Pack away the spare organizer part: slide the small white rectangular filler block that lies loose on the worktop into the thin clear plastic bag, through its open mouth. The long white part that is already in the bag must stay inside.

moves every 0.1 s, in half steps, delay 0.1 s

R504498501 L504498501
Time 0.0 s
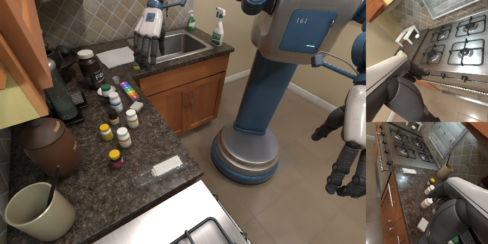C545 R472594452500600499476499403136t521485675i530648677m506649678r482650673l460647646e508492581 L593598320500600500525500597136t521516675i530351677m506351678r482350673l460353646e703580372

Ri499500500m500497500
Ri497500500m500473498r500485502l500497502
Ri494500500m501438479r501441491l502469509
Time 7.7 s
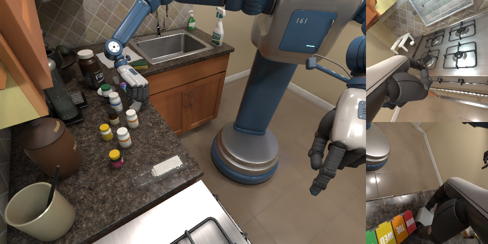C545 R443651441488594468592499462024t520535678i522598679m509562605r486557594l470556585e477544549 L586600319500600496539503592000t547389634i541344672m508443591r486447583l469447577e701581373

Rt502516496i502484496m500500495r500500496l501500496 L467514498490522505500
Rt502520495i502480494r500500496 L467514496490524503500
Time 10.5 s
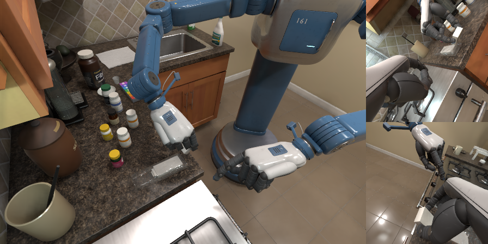C545 R509638364528595516551499414023t521536676i521596678m509564589r485561579l469560572e477561486 L549638323470592474595531498000t547389634i541344672m508443591r486447583l469447577e697596380

R516516502
Rt501517497i502483496
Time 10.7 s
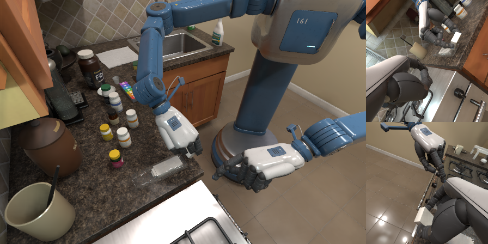C545 R512641363528595516551499414023t521536676i521596678m509564589r485561579l469560572e477562485 L549639323469592474595531498000t547389634i541344672m508443591r486447583l469447577e697596380

Rt501515497i502485496
Rt500509498i501490498r500501499
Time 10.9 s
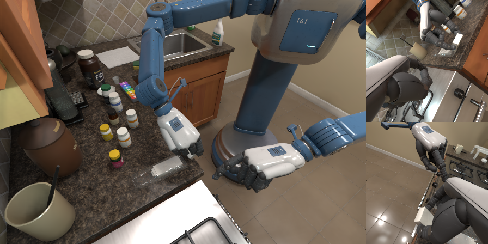C545 R512641363528595515551499414023t521536677i521596678m509564589r485561579l469560572e477562486 L549639323469592474595531498000t547389634i541344672m508443591r486447583l469447577e697596380

Rt500509498
hold
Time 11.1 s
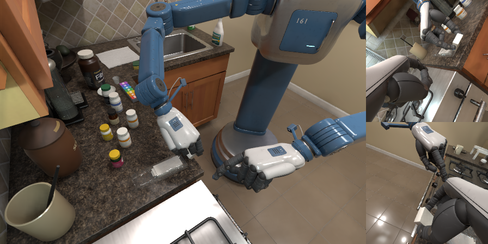C545 R512641363528595515551498414024t520535677i521596678m509564589r486561579l469560572e477562486 L549639323469592474595531498000t547389634i541344672m508443591r486447583l469447577e697596380

L504494506
hold
hold
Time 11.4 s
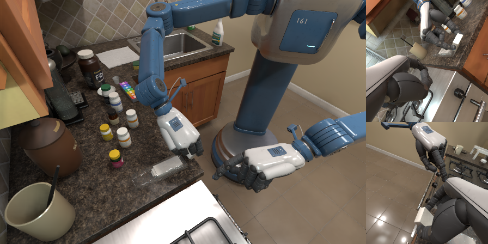C545 R512641363528595515551498414024t520535677i521597678m509564589r486561579l469560572e477562486 L549638323469592474595531498000t547389634i541344672m508443591r486447583l469447577e697596380

hold
hold
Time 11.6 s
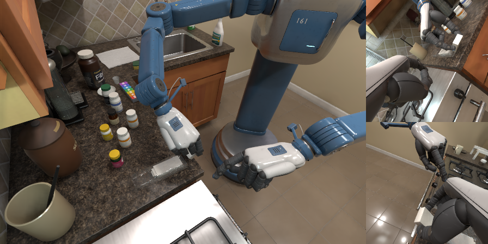C545 R512641363528595515551498414024t520535677i521597678m509564589r486561579l469560572e477562486 L549638323469592474595531498000t547389634i541344672m508443591r486447583l469447577e697596380

hold
hold
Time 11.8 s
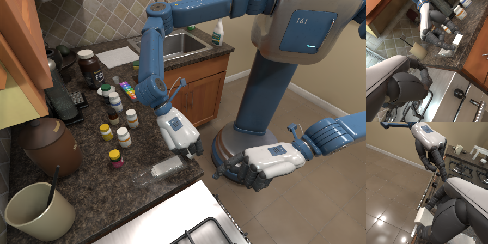C545 R512641363528595515551498414024t520535677i521597678m509564589r486561579l469560572e477562486 L549638323469592474595531498000t547389634i541344672m508443591r486447583l469447577e697596380

hold
R500508496499506502500
R497516492501510503500
